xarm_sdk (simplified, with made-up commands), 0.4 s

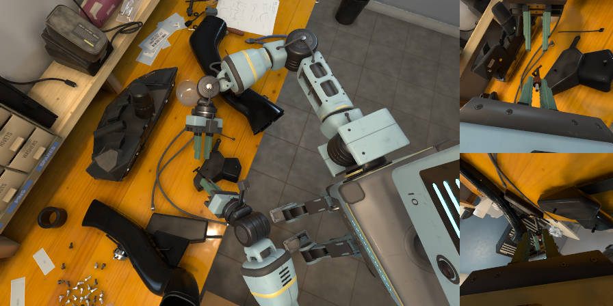R 432 -418 1065, 43 79 -43, -76 7 -64, 26. L 450 -330 1056, 31 -82 -48, -63 20 -75, 14. Camera 452 -192 1770, -14 -27 -95, -92 39 3
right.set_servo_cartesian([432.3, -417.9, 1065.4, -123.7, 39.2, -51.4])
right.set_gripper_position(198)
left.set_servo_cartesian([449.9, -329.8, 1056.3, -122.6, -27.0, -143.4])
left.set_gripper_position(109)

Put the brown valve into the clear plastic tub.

right.set_servo_cartesian([454.8, -376.7, 1038.9, -123.7, 39.5, -51.7])
left.set_gripper_position(0)
